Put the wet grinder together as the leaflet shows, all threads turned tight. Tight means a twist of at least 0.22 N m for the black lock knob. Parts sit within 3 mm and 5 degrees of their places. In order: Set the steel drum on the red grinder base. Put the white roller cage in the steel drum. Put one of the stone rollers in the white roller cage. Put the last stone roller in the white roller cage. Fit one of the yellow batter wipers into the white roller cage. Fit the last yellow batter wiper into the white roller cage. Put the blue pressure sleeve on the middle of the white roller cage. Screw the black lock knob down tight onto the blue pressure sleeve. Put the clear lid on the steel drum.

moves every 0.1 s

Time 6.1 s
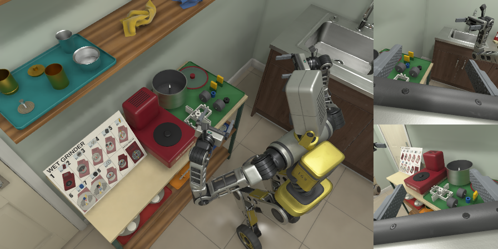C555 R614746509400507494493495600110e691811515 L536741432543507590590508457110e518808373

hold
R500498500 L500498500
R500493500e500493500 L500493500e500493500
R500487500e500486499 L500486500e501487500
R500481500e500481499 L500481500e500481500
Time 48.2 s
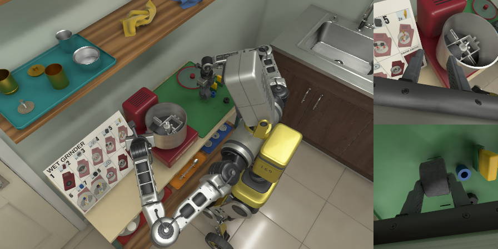C555 R529815533500600500565501576041e600745530 L453758421487564576599500517040e483734312

R491453487
R486454481e489482501
R482457475
R480460472
R479463469
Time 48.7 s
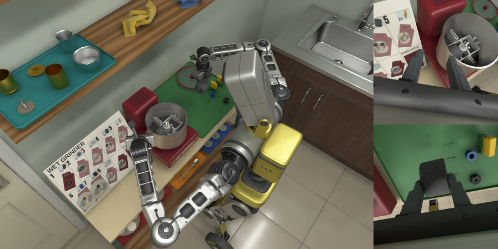C555 R521792522500600500565500576041e593737530 L453758421487564576599500517040e483734312

R478464467
R477467466
R476469465
R475471464500500500500e467482488
R474473462
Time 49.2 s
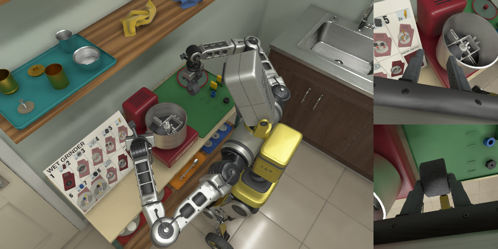C555 R509774504500600500565500576041e577728526 L453758421487564576599500517040e483734312

R474475461
R473477461
R472482460
R472487458
R472497458
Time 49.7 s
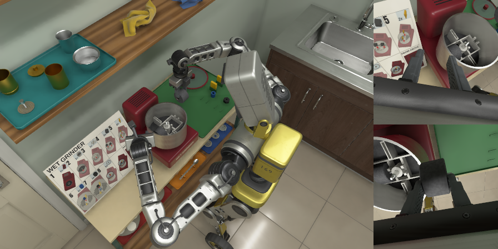C555 R494764481500600500565500576041e557721514 L453758421487564576599500517040e483734312

R474510461
R480527471
R488539482
R495539492
R499530498
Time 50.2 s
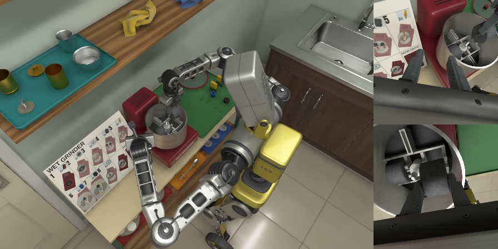C555 R484779468500600500565500576041e546728506 L453758421487564576599500517040e483734312

R500515500
R501504501
hold
hold
R500505500
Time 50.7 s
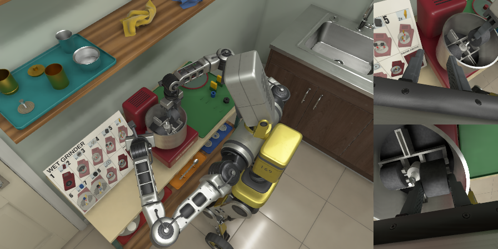C555 R485783468500600500565500576041e546730506 L453758421487564576599500517040e483734312

R500512500
R500517500
R500517500
R501516499
R500515499
